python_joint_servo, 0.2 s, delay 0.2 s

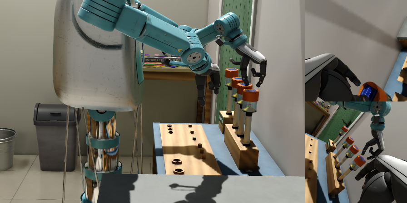R joints 42 98 -62 130 117 -22 -46, 346 -288 1062, 15 20 -97, 59 76 26, 46, tips 15 5 124, 15 88 126, 6 43 74. L joints 62 -4 -59 80 25 -82 38, 523 -95 1064, 2 0 -100, -91 42 -2, 12, tips 15 -28 124, 16 -66 125, 7 -43 75. Torso joints 412. Base. Camera 133 -1652 1404, 3 97 -26, 100 -2 3
right.servo_j([0.729, 1.710, -1.087, 2.265, 2.048, -0.378, -0.806])
right.gripper.move(0.046)
right.move_thumb(0.015, 0.005, 0.124)
right.move_index(0.015, 0.088, 0.126)
right.move_middle(0.006, 0.043, 0.074)
left.servo_j([1.082, -0.062, -1.022, 1.398, 0.443, -1.439, 0.666])
left.gripper.move(0.012)
left.move_thumb(0.015, -0.028, 0.124)
left.move_index(0.016, -0.066, 0.125)
left.move_middle(0.007, -0.043, 0.075)
torso.move(0.412)
base.move(0.000, 0.000, 0.000)

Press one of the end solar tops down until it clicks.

right.servo_j([0.730, 1.711, -1.085, 2.266, 2.048, -0.379, -0.805])
right.move_thumb(0.015, 0.006, 0.124)
right.move_index(0.015, 0.088, 0.125)
left.servo_j([1.099, -0.032, -1.101, 1.386, 0.479, -1.376, 0.718])
